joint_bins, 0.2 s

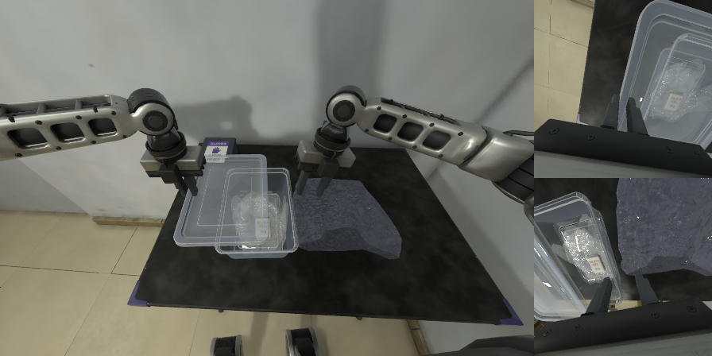R joints 69 43 -73 105 87 -91 62, 407 -139 150, -13 18 -98, -7 -98 -17, 40. L joints 88 41 -97 104 87 -82 60, 432 157 151, 0 0 -100, -6 -100 0, 14. Torso joints 414. Base. Head -5 48. Camera 119 -7 525, 67 -6 -74, -9 -100 0

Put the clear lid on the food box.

128 128 128 128 128 127 122 94 128 121 128 125 129 125 132 1 128 128 128 128 128 128
